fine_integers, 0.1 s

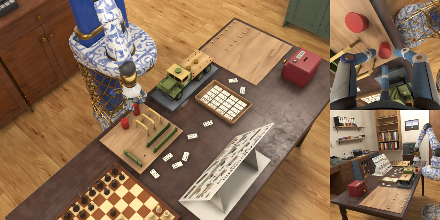R 322 -182 97, -1 0 -100, -47 88 0, 48, tips 0 -32 146, 28 16 146, -28 16 146. Base. Camera 1156 -804 1398, -42 42 -80, 76 65 -6
32236,-18236,9663,7677,-30387,50,4776,0,-3167,14640,2764,1601,14624,-2757,1631,14623,0,0,0

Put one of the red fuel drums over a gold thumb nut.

32237,-18222,8744,7817,-30380,-78,4804,0,-3174,14639,2810,1647,14628,-2833,1602,14626,4,0,-2
